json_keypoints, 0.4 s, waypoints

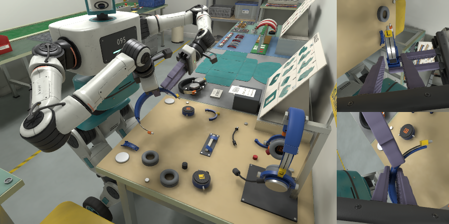R 311 -16 179, -17 59 -79, 63 -55 -55, 15. L 341 6 191, -24 -81 -54, 18 -58 79, 37. Base. Camera 746 -636 592, -43 71 -56, 86 52 -1
{"right": {"points": [332.2, -86.6, 273.6, 300.2, -6.5, 188.3, 322.4, -25.8, 169.1]}, "left": {"points": [370.5, 102.3, 256.2, 346.4, -11.0, 213.9, 336.1, 22.2, 169.0]}, "base": [0.0, 0.0, 0.000]}

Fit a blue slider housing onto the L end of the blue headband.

{"right": {"points": [332.1, -86.8, 273.7, 305.0, -10.8, 184.4, 317.6, -21.8, 173.4]}, "left": {"points": [380.3, 120.4, 269.4, 356.4, 7.0, 225.6, 348.1, 44.4, 177.1]}}
